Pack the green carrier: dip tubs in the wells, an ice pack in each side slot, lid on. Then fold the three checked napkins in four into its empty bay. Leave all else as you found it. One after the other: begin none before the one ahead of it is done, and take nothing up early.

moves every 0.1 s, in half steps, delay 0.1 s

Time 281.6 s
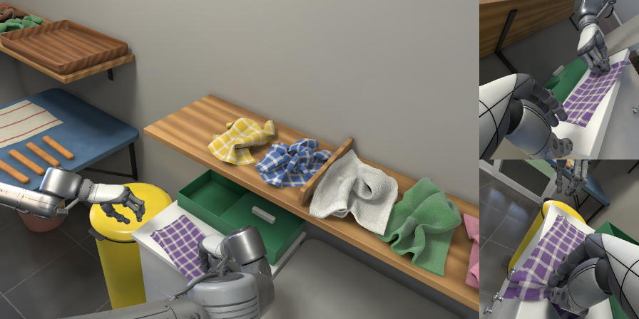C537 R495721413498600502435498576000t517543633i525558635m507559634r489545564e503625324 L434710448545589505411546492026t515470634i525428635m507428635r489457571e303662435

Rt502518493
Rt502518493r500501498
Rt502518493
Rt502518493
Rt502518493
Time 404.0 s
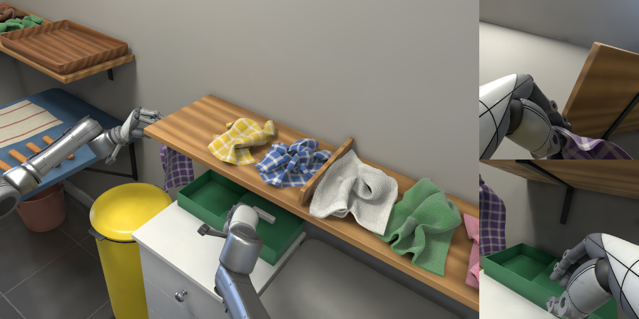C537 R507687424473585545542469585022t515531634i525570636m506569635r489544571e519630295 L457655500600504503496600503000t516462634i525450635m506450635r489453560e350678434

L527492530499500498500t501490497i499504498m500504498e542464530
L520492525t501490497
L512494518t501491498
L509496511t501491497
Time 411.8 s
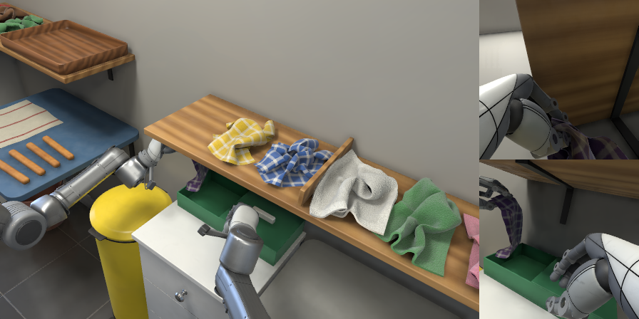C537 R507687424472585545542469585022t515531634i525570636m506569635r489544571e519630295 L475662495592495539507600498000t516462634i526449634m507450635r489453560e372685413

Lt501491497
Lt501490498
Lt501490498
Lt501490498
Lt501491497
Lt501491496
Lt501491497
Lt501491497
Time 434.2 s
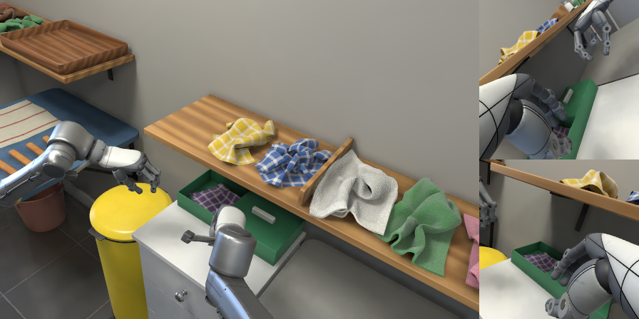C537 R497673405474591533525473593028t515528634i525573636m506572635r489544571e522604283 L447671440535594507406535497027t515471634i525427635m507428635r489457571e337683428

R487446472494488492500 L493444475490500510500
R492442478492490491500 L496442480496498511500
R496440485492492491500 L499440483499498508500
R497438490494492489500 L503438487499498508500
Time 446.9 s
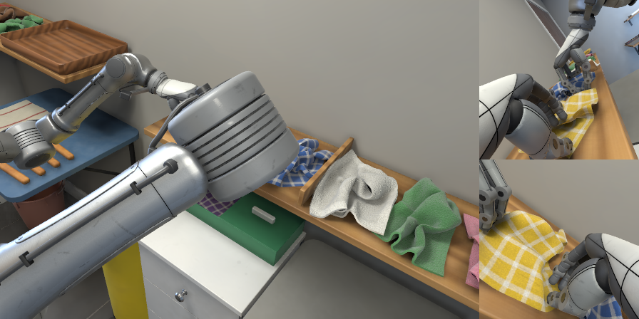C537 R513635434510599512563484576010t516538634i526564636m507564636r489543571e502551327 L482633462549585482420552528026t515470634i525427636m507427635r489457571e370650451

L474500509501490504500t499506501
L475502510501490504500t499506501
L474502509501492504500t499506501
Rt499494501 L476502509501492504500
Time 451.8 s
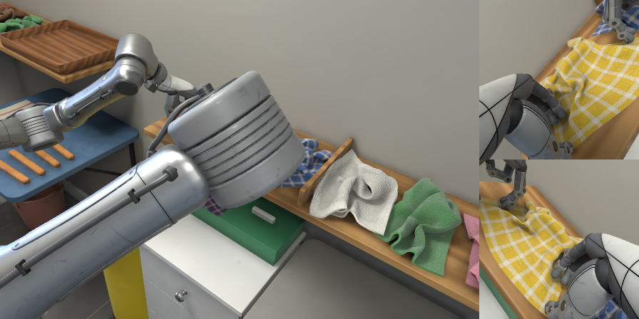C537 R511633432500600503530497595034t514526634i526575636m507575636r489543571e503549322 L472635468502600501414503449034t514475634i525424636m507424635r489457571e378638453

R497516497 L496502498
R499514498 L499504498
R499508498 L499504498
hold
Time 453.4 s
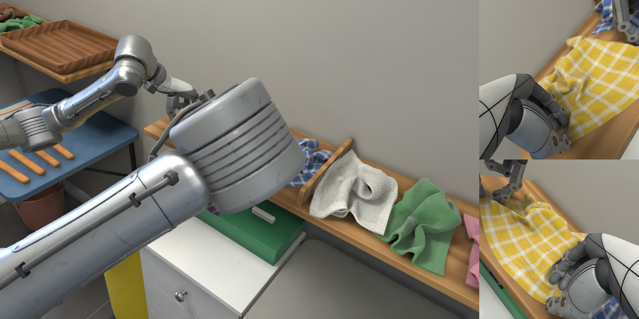C537 R511636431501600502531498595011t516535634i525562634m507562635r489543570e503551323 L472636468502600501414502449003t517459632i525440634m507439633r489457570e378639453

Rt501511496r500500497 Lt500494498i499503500m500503500r500500497
Rt499504499m500499500r500500497 Lt499496499i499502500m500500501r500500497
Rt499500500i500499500m500501501r500500497 Lt499498500i500502500r500500497
Rt499498501m500502501r500501497 Lt499500500i500501500m500499501r500499497
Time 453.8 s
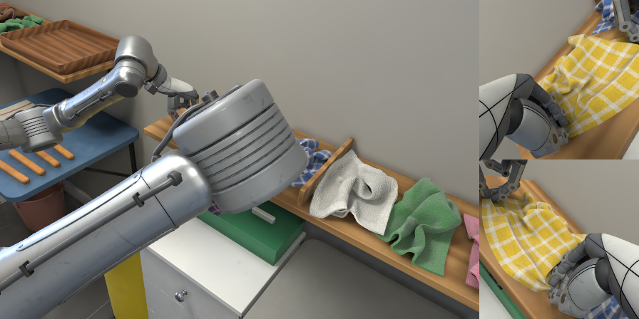C537 R511636431501600503531497595000t518543632i525559634m507556633r489543566e504551323 L472636468503600501414503449000t518456632i524441634m506443633r489456566e378639453

Rt499498501m500502501 Lt499501501m500498502r500499497
Rt499498501i500500501m500502501r500502499 Lt499502501i500500501r500499498
Rt499497501i500501501m500502501r500501501 Lt499503501i501499501r500499500
Rr500500502 Lr500500502
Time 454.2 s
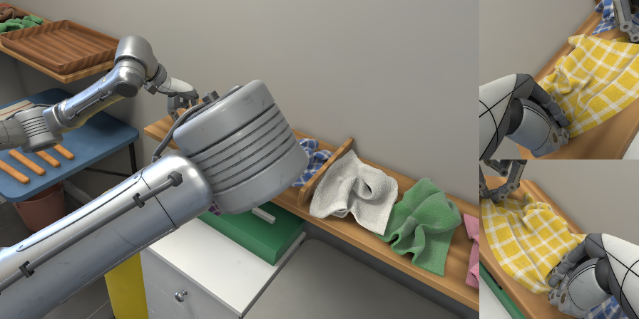C537 R511636431501600503531497595002t517541633i525559635m507559634r489545564e504551323 L472636468503600501414503449000t517458633i525442635m506441634r489455563e378639453

Rm500501501r500499503 Lm501499500r500500503
Rr500499503 Lt499502501r500501503
Rt499497501 Lr500501503
Rr500500502 Lt499503501m500499501r500501503
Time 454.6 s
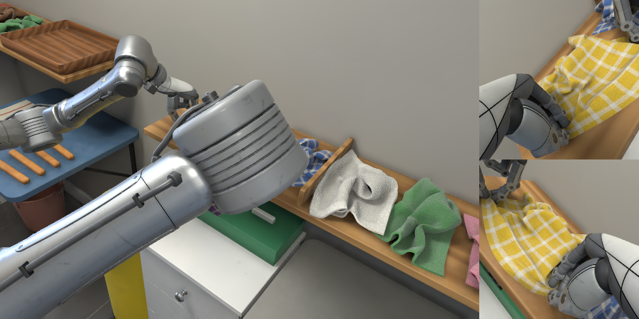C537 R511636431501600503531497595002t517540633i525559635m507559634r489544567e504551323 L472636468503600501414503449001t517458633i525442635m507440634r489456567e378639453

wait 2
Rt500502500i500499500m500499500 Lt500498500i500502500m500502500r500500501
Rt500509497i499495498m500496498r500500499 Lt500491497i499505498m500505498r500499499
Rt501516494i498491497m500492497r500500497 Lt501483494i498509497m499508496r500500497
Rt501517494i498491497m499492497 Lt501483493i498509496m499508496r500500497
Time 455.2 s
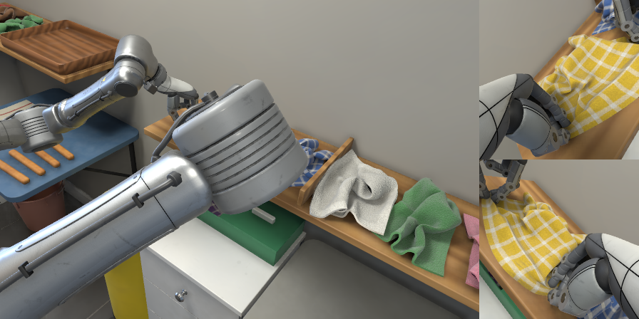C537 R511636431501600503531497595000t518544632i525558635m507555633r489544567e504551323 L472636468503600501414503449000t518456633i525443635m507444634r489456567e378639453

Rt501515494r500500497 Lt501484494i498509497r500500497
Rt501515494i498490496r500501497 Lt501484493r500499497
Rt501515494m500497498 Lt501483493r500499497
Rt501514494r500501497 Lt501483493i498509496r500499497
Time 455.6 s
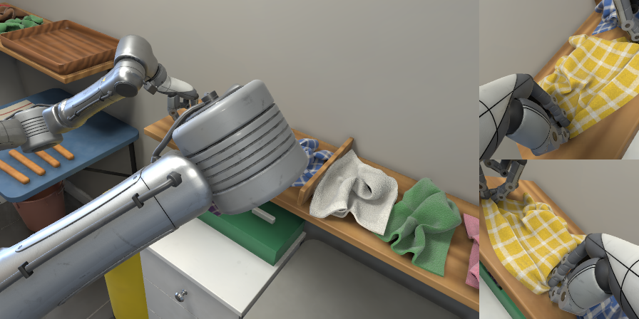C537 R511636431501600503531497595000t518545632i525558635m506551632r489545564e504551323 L472636468503600501414503449000t518456633i526443635m506445633r489455564e378639453

Rt501515494 Lt501483493
Rt501514494m500498499r500501498 Lt501483493r500499498
Rt501514494 Lt501483493r500499499
Rt501514494 Lt501483494
Rt501514494 Lt501483494
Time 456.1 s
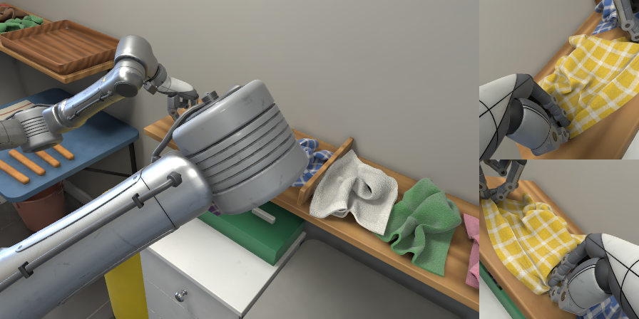C537 R511636431501600503531497595000t518546632i525558635m506551631r489546561e504551323 L472636468503600501414503449000t518455633i526443635m506445634r489454561e378639453

R497504500t501514494 L499500498t501483493m500507497
R497500500500500500500t501514494 L499496498t501483493i497510497
R497494497502500499500t501514494 L496492498502498499500t501483493
R496488495504500499500t501514495 L495484497502496496500t501483493
R496478495506500498500t500512495 L491474495503496495500t502482493i497511496m499508497
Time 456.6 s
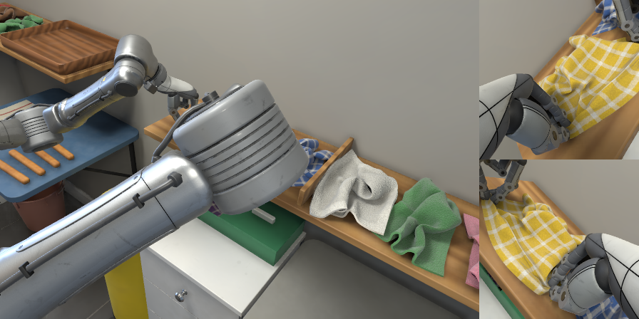C537 R511635431501600504531496595000t518548631i525557635m506551631r489546561e504551321 L472635468503600502415504448000t518456633i525443635m507445634r489454561e378638454

R495468494507502496500t500512495 L488466492505496493500t502482492m499508496
R492462494509502495500t500512495i498490496m500497499 L485464491506496492500t502481492
R491460492510500497500t499493503i501501501m501505504r500497511 L484462490505498491500t502481492
R491462492510500500500t499496503i501498501m501504504e502492480 L482460491504498489500t502481492
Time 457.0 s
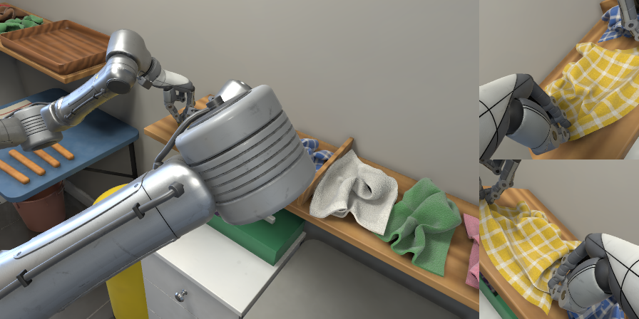C537 R510629431504599510532490594000t518548632i525557635m506551632r489546561e505550316 L470628467508599505417510446000t517456633i525444636m507446634r489454561e377637454

R491462492510500500500t499498502 L480462491504500489500t502481492
R485462491510500500500i500498499m500501501 L477462491504500489500t502481492
R484462490511500501500t501507498i499494498m500496498r500500499 L476462489503500487500t502481492
R486472493t500503499i499496499m500498499r500500497 L481472492502500490500t502481492
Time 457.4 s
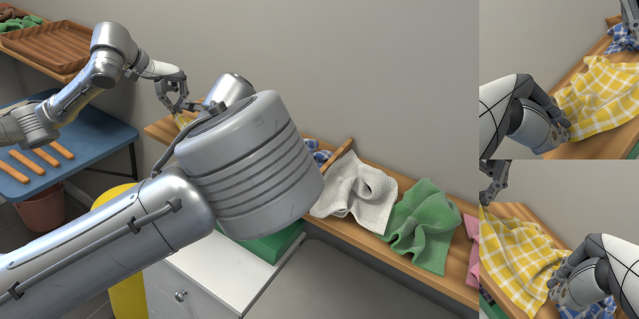C537 R508621429504598517532482593000t518545634i526556636m507554635r489543572e506549310 L466620465517598508418519446000t517456633i525444636m507446634r489454561e374637456

R493488495504500502500i499497499r500500497 L491488495t502481492
Rr500500497 Lt502481492
Rt500503499r500501497 Lt502481492
Rt500503499 Lt502481492
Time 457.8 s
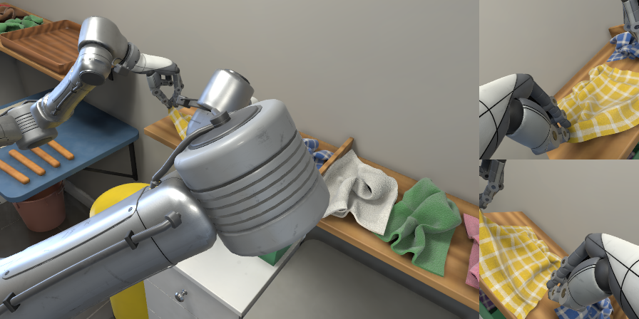C537 R507618429503598520532480593000t518545634i526555636m507553635r489543568e506549309 L465618465520598509419521446000t517456633i525444636m507446634r489454561e374637456

Rt500503499r500501498 Lt502481492
Rt500503499 Lt502481492
R495500494503500497500t499495500i501505501m500507501r500500501 Lt502481492
R492504491507502496500t496479501i502520502m501520502r500499504 L497500497t502481492
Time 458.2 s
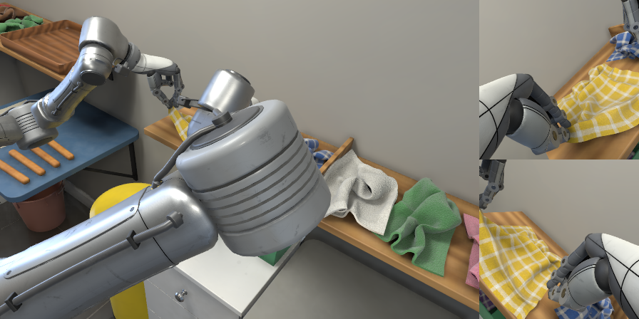C537 R507618429503598520532480593000t518545634i526555636m507554635r489545565e507550309 L465618465520598509418521446000t517456633i525444636m507446634r489454561e374637456

R486510483515504493500t495469501i501530501m500531502r500499505 Lt502481492
R479514478521504491500t496472499i501529499m500530499r500499504 L498502494500498500500t502481492
R478516474525504490500i498518498 L496502495t502481492
R477516472527504488500 L495504494502498499500t502481492
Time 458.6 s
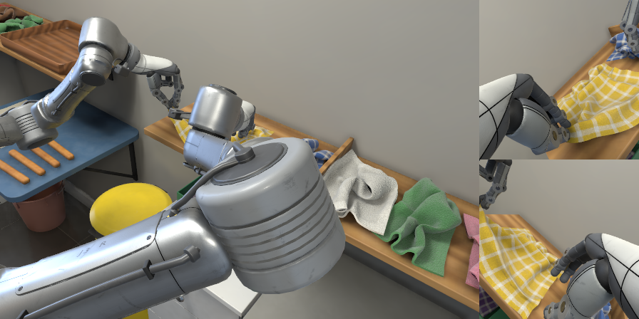C537 R504620426510595531533467589058t513514634i527587636m507587636r489543571e513560302 L465618464520598509419521445000t517456633i525444636m507446634r489454561e374638456

R476516473527506488500t500498500 L496504495t502481492
R474516475527506488500 L496504495t502481492
R475518476527504488500e520560489 L496502495500498500500t502481492
R477520475527504488500 L496502495t502481492
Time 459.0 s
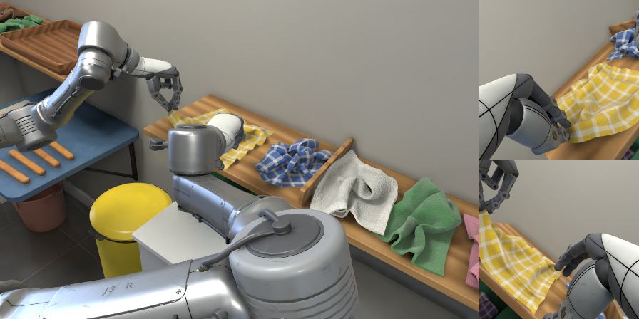C537 R500623421519585548533448579066t512510634i525592635m507592635r489543571e518574298 L464620463520597510419522445000t517456633i525444636m507446634r489454561e373639455

R479520478527504488500 L496502495502498499500t502481492
R482522484525506487500 L495502494t502481492
R484526490525506487500 L495504494499498498500t502481492
R485528494524506488500 L496504495499498498500t502481492
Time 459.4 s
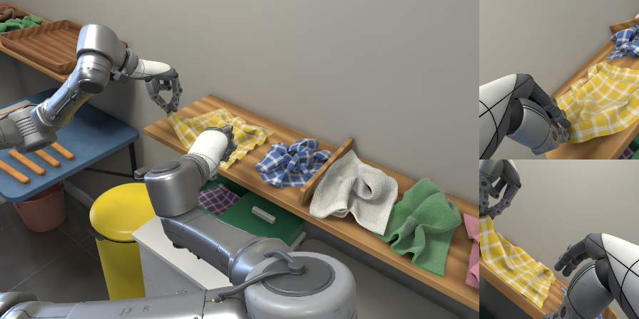C537 R497628418530571564530429564066t512510634i525592635m507592635r489543571e521587298 L464620462521597510421523444000t517456633i525444636m507446634r489454561e373640455

R489530499525506487500e507564528 L495504497500498500500t502481492
R491532502525506487500e502562534 L495502497t502481492
R494534505525506487500 L496502495502498499500t502481492
R495536507525506487500 L496504495t502481492
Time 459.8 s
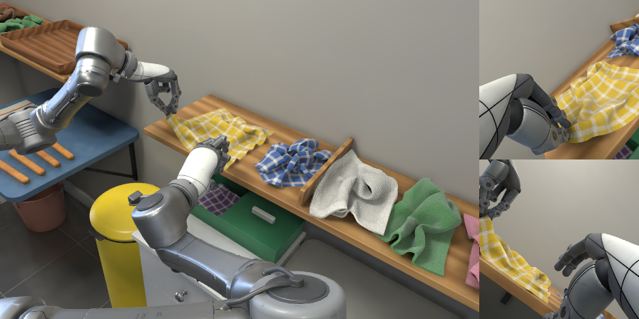C537 R496633418538557573526418551066t512510634i525592635m507592635r489543571e522600304 L464621462521597511421523443000t517456633i525444636m507446634r489454561e373641454

R496534508524506485500 L496504495500498500500t502481492
R496530508523506487500 L496502495500498500500t502481492i498511495
R499526511520506489500e491548533 L496502495t502481492
R503522516515504493500e491534530 L495502494t502481492
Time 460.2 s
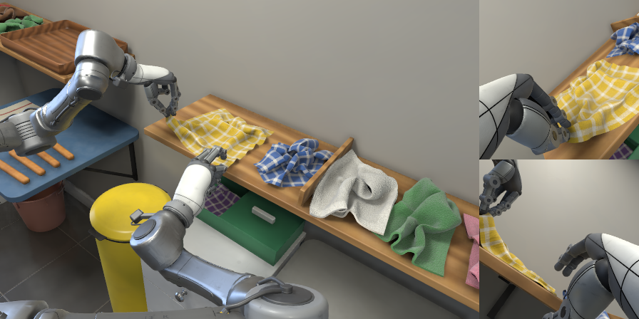C537 R496639420546540580519408535066t512510634i525592635m507592635r489543571e521613310 L463622461521597511422524442000t517456633i525444635m507446634r489454561e373642454

R506516523507502496500e493518526 L493502495500498500500t502481492
R512510527 L496502495t502481492
R512504524 L496502495500498497500t502481492
R510502518500500500500 L496502495t502481492
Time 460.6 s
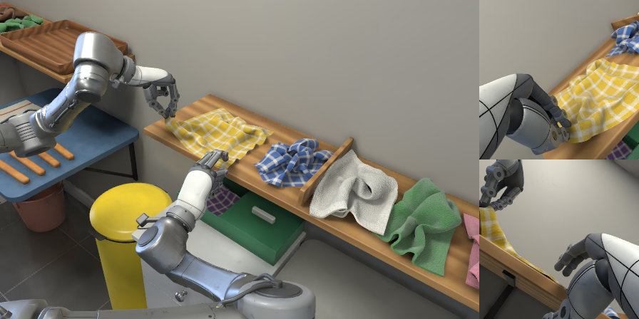C537 R498642425548534581517406530066t512510634i525592635m507592635r489543571e520615314 L463623460521597512423524441000t518456633i526444635m507446634r489454561e372643454

R504500512 L496502495t502481492
R501500507 Lt502481492
R500498503 Lt502481492
R500498500 Lt502481492
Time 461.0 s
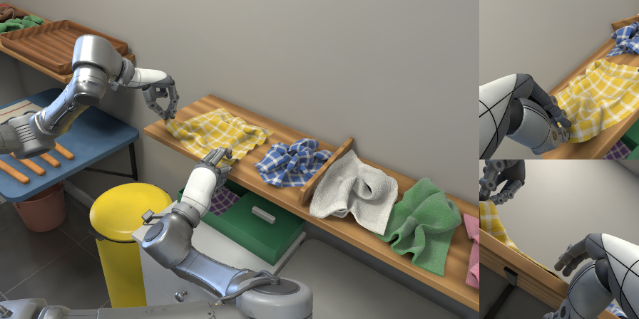C537 R499643428548534581518406530066t512510634i525592635m507592635r489543571e519616316 L463624460522597512423525441000t518456633i526444635m507446634r489454561e372644454

Lt502481492
Lt502481492
Lt502481492
Lt502481492
Lt502481492
R496496498 Lt502481492
Lt502481492
R497498500 Lt502481492
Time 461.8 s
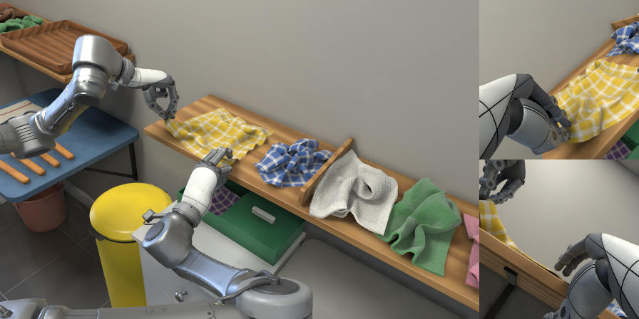C537 R499643428548534581518406530066t512510634i525592635m507592635r489543571e519616315 L463624460522597512423524441000t518456633i526444635m507446634r489454561e372644454

Lt502481492
Lt502481492
R497500500 Lt502481492
R497506500 Lt502481492
R498510501 Lt502481492
R497514503 Lt502481492
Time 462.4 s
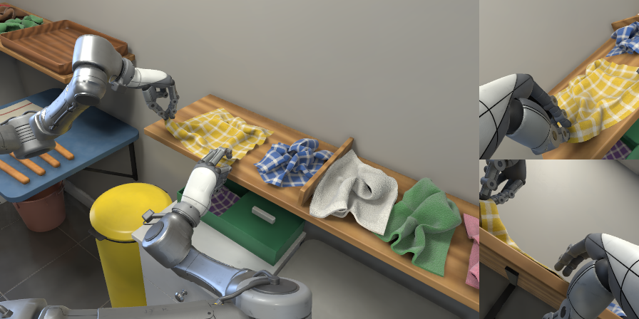C537 R499644428548534581518406530066t512510634i525592635m507592635r489543571e519617316 L463624460522597512423524441000t518456633i526444635m507446634r489454561e372644454

R496514501e496506511 Lt502481492
R496510501 Lt502481492
R497504500 Lt502481492
R496502498 Lt502481492
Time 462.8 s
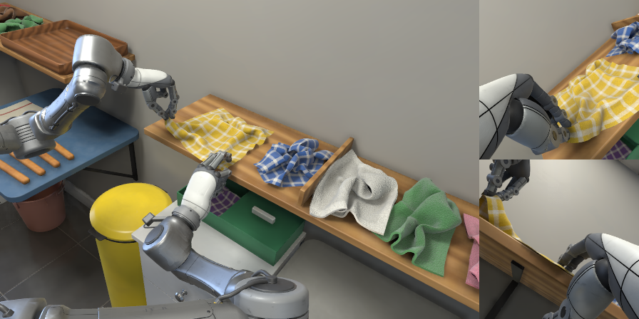C537 R499646429548534581517406530066t512510634i525592635m507592635r489543571e519618317 L463624460522597512423524441000t518456633i526444635m507446634r489454561e372644454

R495500494 Lt502481492
R492498491 Lt502481492
R491498489i500499500 Lt502481492
R489498486 Lt502481492
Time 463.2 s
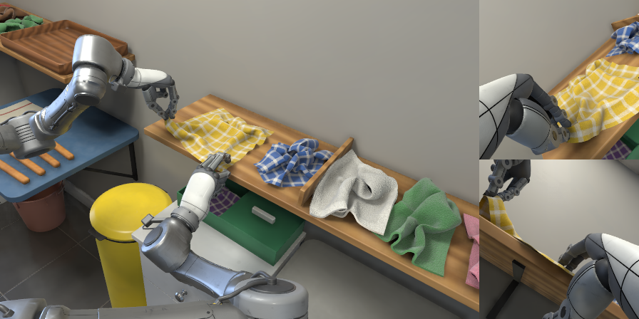C537 R498647428548534581518406530066t512510634i525592635m507592635r489543571e519618317 L463624460522597512423524441000t518456633i526444635m507446634r489454561e372644454

R489498486 Lt502481492
R489498486 Lt502481492
R489498486 Lt502481492
R490498488 Lt502481492
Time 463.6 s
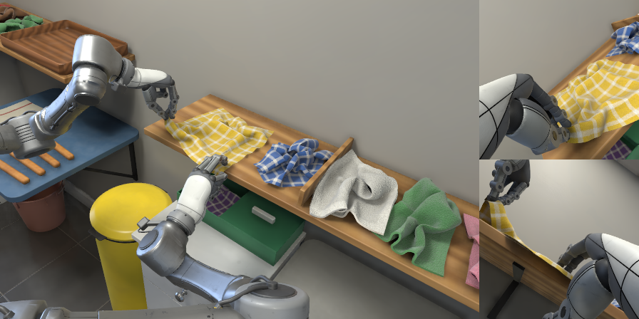C537 R496647425548534581518406530066t512510634i525592635m507592635r489543571e519619315 L463624460522597512423524441000t518456633i526444635m507446634r489454561e372644454

R491498489 Lt502481492
R494498492 Lt502481492
R495498494e499494506 Lt502481492
Re499494506 Lt502481492
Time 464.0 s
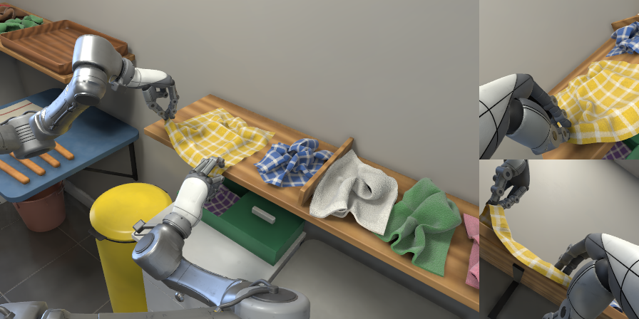C537 R495647423548534581518406530066t512510634i525592635m507592635r489543571e519619315 L463624460522597512423524441000t518456633i526444635m507446634r489454561e372644454

Lt502481492
Lt502481492
Lt502481492
Lt502481492
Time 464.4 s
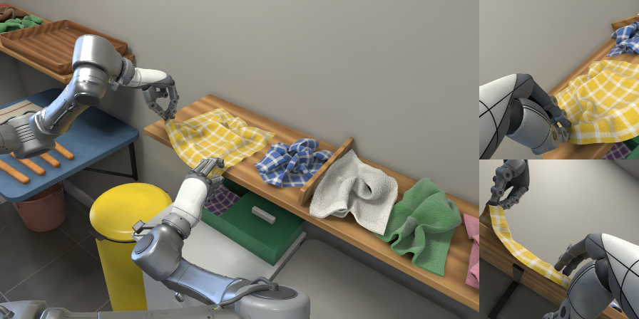C537 R495647423548534581518406530066t512510634i525592635m507592635r489543571e519619315 L463624460522597512423524441000t518456633i526444635m507446634r489454561e372644453

Lt502481492
Lt502481492
Lt502481492
Rt500501500 Lt502481492
R499496498502500499500t501504500i500496500m500496500 Lt502481492
R497494497503500497500t501505500i500495500m500495500 Lt502481492
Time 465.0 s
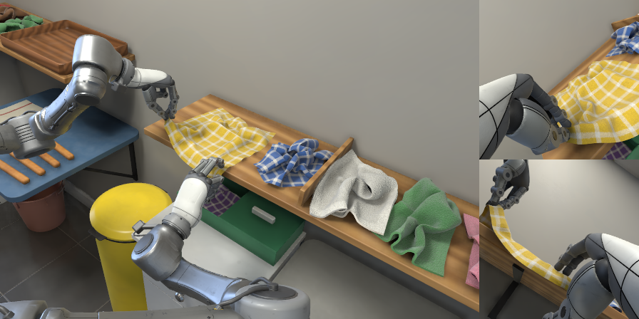C537 R495646423548534581517406529064t512511634i525591635m507591635r489543571e519619315 L463624460522597512423524441000t518456633i526444635m507446634r489454561e372644453

R497492497507500496500t501505500i500495500m500495500 Lt502481492
R496492498511500494500t501504500i500495500m500495500 Lt502481492
R497494500512500493500t501504500i500495500m500495500 Lt502481492
R499496498514500491500t501504500i500495500m500495500 Lt502481492
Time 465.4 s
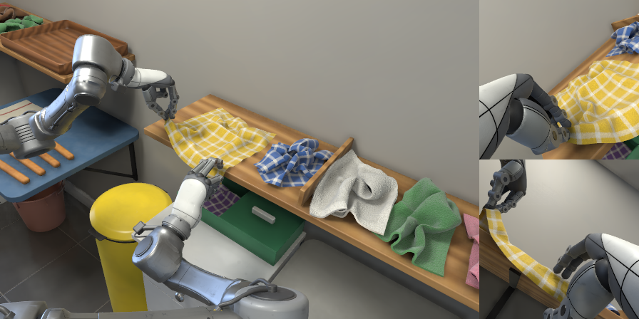C537 R495645423549527583514404523051t513517634i525584635m507585635r489543571e519621316 L463624460522597512423524441000t518456633i526444635m507446634r489454561e372644453

R497496497514500491500i500495500m500495500 Lt502481492
R496496495515500490500t501503500i500495500m500495500 Lt502481492
R497494497514500491500t501503500i500495500m500495500 Lt502481492
R497496497512500493500t501504500i500495500m500495500 Lt502481492
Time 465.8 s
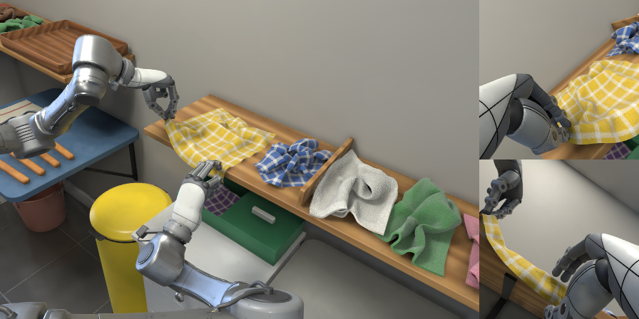C537 R495644422550515585507401513041t514521634i525578635m507578635r489543571e518624317 L463624460522597512423524441000t518456633i526444635m507446634r489454561e372644453

R497496497511500494500i500495500m500495500e496506511 Lt502481492
R497496497507500496500t501504500i500495500m500495500 Lt502481492
R499494498i500495500m500495500 Lt502481492
R499492498t501504500i500495500m500495500 Lt502481492
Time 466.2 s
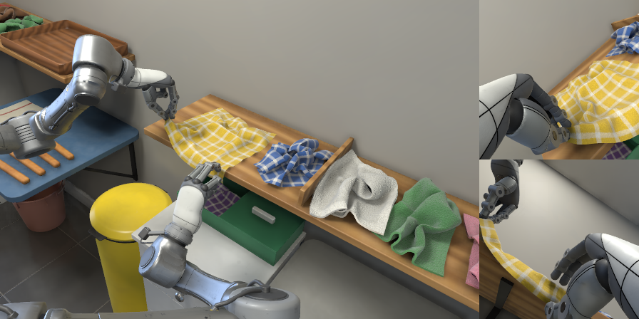C537 R495643422551509586505400508029t515526634i525571635m507571635r489543571e517625318 L463624460522597512423524441000t518456633i526444635m507446634r489454561e372644454

R499492498i500495500m500495500 Lt502481492
R499494498t501503500i500495500m500495500 Lt502481492
R497494500t501503500i500495500m500495500 Lt502481492
R497494500t501504500i500495500m500495500 Lt502481492
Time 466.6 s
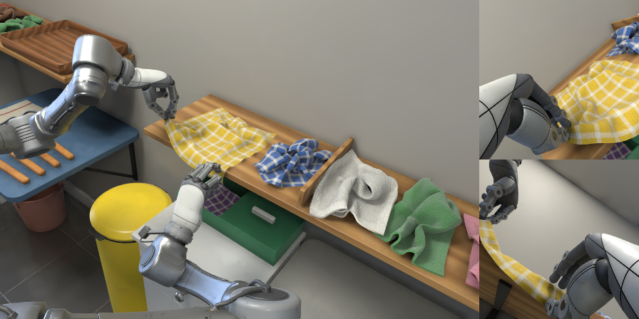C537 R495642422551509586505400508019t515530634i525564636m507564635r489543571e517624318 L463624460522597512423524441000t518456633i526444635m507446634r489454561e372644454

R497492500i500494500m500495500 Lt502481492
R499492498t501504501i500494500m500495500 Lt502481492
R499492498t501504501i500494500m500495500 Lt502481492
R499492498t501504500i500494500m500495500 Lt502481492
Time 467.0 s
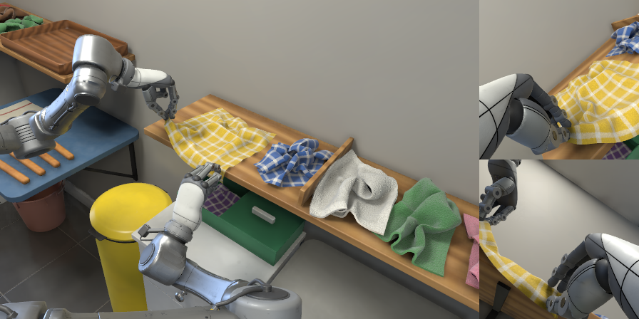C537 R495641422551509586505400508009t516534635i526558636m507559635r489543571e518624318 L463624460522597512423524441000t518456633i526444635m507446634r489454561e372644454

R498490501t501506500i500494499m500495500 Lt502481492
R498490501t501506500i500495499m500495500 Lt502481492
Rt501505500i500497499m500495500 Lt502481492
Rt501506500 Lt502481492
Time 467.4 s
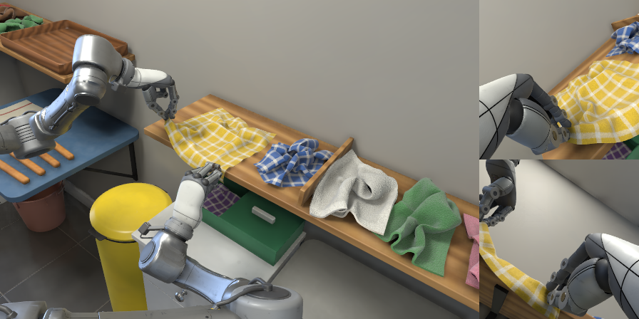C537 R495640423551509586505400508000t517540635i526552635m507552636r489543571e518623317 L463624460522597512423524441000t518456633i526444635m507446634r489454561e372644454

Rt501506500 Lt502481492
Rt500503499i500503500m500503499 Lt502481492
Ri500504501 Lt502481492
Lt502481492
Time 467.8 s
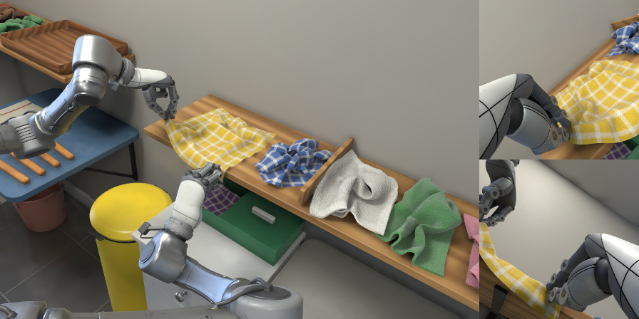C537 R495640423551509586505400508000t517541635i525552635m507554635r489543571e518623317 L463624460522597512423524441000t518456633i526444635m507446634r489454561e372644454

Rt501507498i500501500m499499499r500500499 Lt502481492
Rr500500497 Lt502481492
Rr500500497 Lt502481492
Rm500499500r500500497 Lt502481492
Rr500501498 Lt502481492
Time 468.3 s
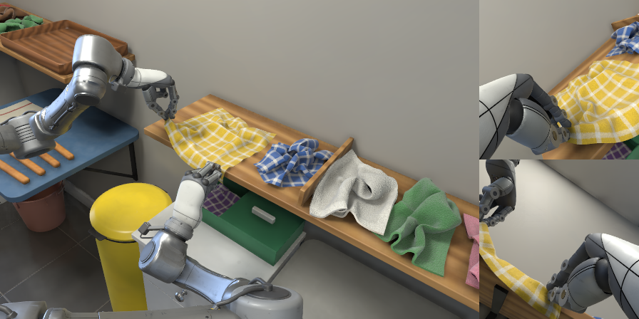C537 R495640423551509586505400508000t517542634i525552635m506553634r489543568e518623317 L463624460522597512423524441000t518456633i526444635m507446634r489454561e372644454

R495498497500502500500t500501499i502508502m501504501r500501499 Lt502481492
R492498496500506500500t498487500i503521503m501519502r500500502 Lt502481492
R492500496502506499500t496474500i502529502m500530501r500499504 Lt502481492
R493502495503504497500t496474500i500523499m499523500r500500504 Lt502481492
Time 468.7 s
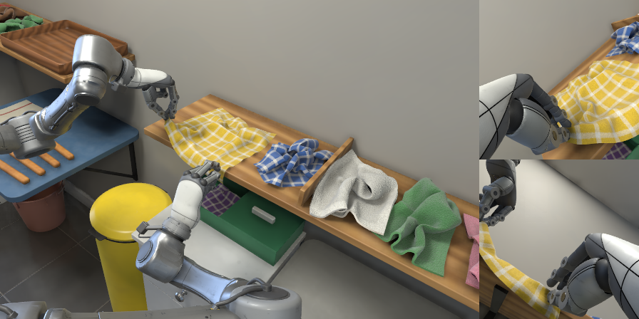C537 R494640422554508584504400507036t514524635i527575638m507577636r489543570e517624318 L463624460522597512423524441000t518456633i526444635m507446634r489454561e372644454

R496502495505502496500i498517497m499516499 Lt502481492
R496504495505500496500r500500501 Lt502481492
R496506495 Lt502481492
R496506495504500499500i500502500e496504508 Lt502481492
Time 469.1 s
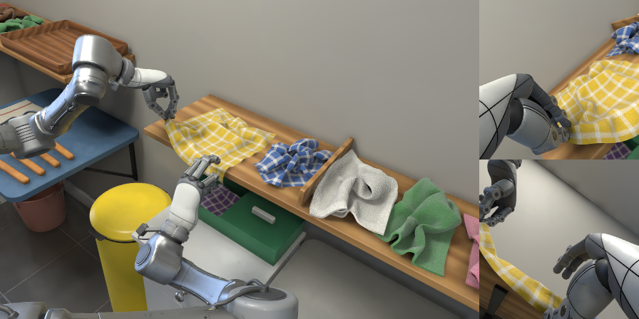C537 R494641421554505584503400505057t513514634i525587635m506587635r489543571e517626319 L463624460522597512423524441000t518456633i526444635m507446634r489454561e372644454

R496504495506500498500 Lt502481492
R495506497508500494500 Lt502481492
R496508495508500494500 Lt502481492
R497508497509500495500 Lt502481492
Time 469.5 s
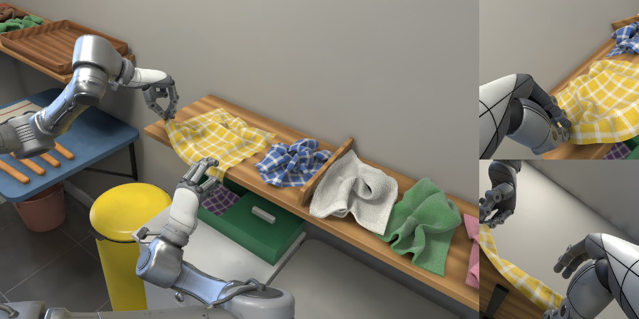C537 R493642421554499584499400500058t513514634i526588635m506588635r489543571e516628320 L463624460522597512423524441000t518456633i526444635m507446634r489454561e372644453

R497506497509500495500 Lt502481492
R497508497511500494500e491526505 Lt502481492
R499508498512500493500e490532500 Lt502481492
R500508500512500493500e488532502 Lt502481492
